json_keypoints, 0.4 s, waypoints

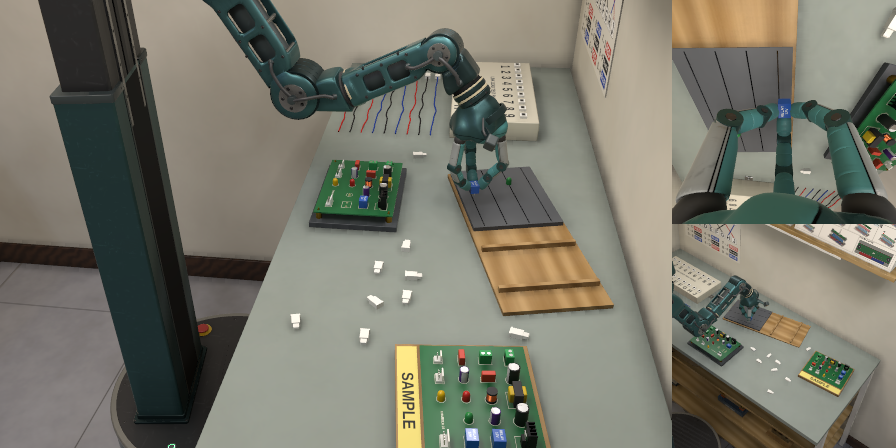R 555 -114 72, 0 0 -100, -90 43 0, 8, tips 0 -15 152, 14 8 152, -5 3 151. Base. Camera 357 -1232 715, -4 84 -55, 100 2 -4
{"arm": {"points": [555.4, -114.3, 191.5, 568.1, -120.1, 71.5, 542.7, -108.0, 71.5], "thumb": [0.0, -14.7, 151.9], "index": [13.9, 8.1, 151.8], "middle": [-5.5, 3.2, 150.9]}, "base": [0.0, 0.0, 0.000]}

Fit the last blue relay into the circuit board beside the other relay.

{"arm": {"points": [469.6, -109.9, 223.9, 477.7, -118.6, 104.1, 460.4, -108.6, 103.9], "thumb": [0.0, -2.7, 145.8], "index": [-1.1, -1.5, 142.8], "middle": [6.5, -3.8, 142.9]}}
